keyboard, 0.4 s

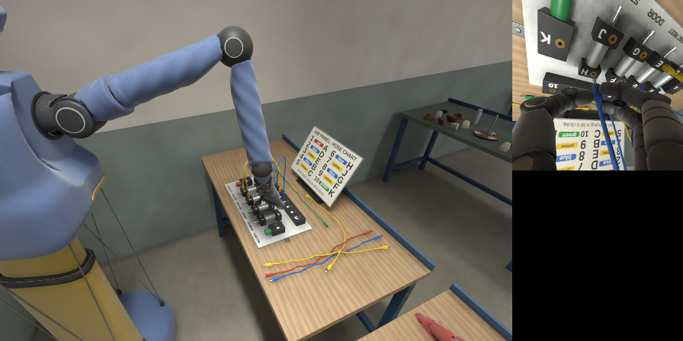R 67 868 972, 21 88 42, -71 -16 68, 5, tips 0 -17 159, 15 12 161, -15 8 159. Base. Camera 1847, -1 57 82, 100 2 0

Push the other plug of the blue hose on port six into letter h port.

> d17 f27 w17 i1 l1 x3 middle 0 1 0
